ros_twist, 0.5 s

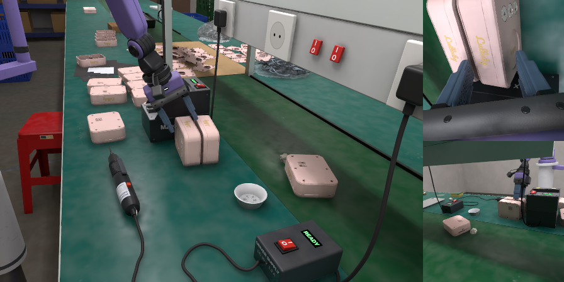R 407 312 96, 33 27 -90, -69 -58 -43, 60. Camera 755 -351 441, -32 82 -47, 92 39 4

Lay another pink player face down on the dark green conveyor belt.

twist: {linear: {x: -0.014, y: -0.011, z: -0.011}, angular: {x: 0.00, y: 0.00, z: 0.00}}
gripper: {position: 0.060}
